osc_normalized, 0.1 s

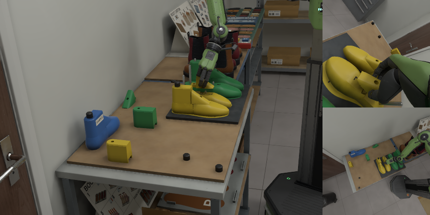R 458 -390 124, 9 -34 -94, 94 33 -3, 29, tips 17 25 124, 24 69 125, 7 69 125, -10 43 56. Base. Camera 1830 496 746, -70 -58 -41, -61 79 -7

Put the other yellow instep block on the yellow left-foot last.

[-0.002, 0.000, -0.070, 0.000, 0.014, -0.006, 0.71, 0.000, 0.000, 0.000, 0.000, 0.000, 0.000, 0.000, 0.000, 0.000, 0.000, 0.000, 0.000, 0.000, 0.000, 0.000]
